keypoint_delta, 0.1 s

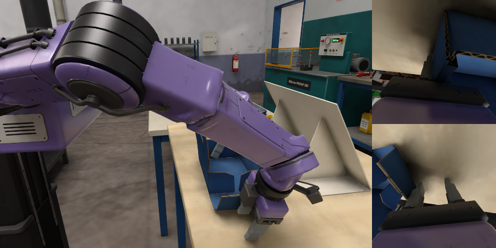R 128 387 445, -23 92 31, 6 33 -94, 52. L 95 390 818, -44 90 -3, 7 0 -100, 13. Base. Camera 413, -1 31 95, 100 4 0

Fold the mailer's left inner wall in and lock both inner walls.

R513488531463487500463491492 L502505499493497504494497495
